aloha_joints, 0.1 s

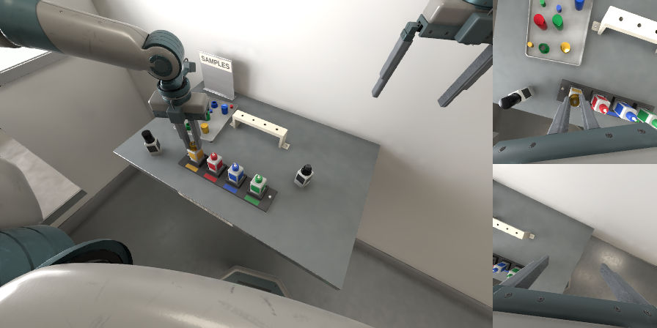R joints 120 42 -103 100 -67 93 -124, 584 -242 267, 0 0 -100, 0 -100 0, 128. L joints 116 53 -122 129 96 -72 80, 469 270 86, 0 0 -100, 15 -99 0, 23. Torso joints 670. Base. Camera 127 18 535, 56 14 -81, 25 -97 0
[2.031, 0.923, -2.124, 2.254, 1.675, -1.263, 1.390, 0.18, 2.090, 0.737, -1.803, 1.752, -1.178, 1.627, -2.159, 1.00, 0.670, 0.000, 0.000, 0.000]

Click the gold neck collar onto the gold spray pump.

[2.040, 0.924, -2.116, 2.257, 1.686, -1.273, 1.390, 0.00, 2.091, 0.738, -1.803, 1.754, -1.178, 1.627, -2.158, 1.00, 0.671, 0.000, 0.000, 0.001]
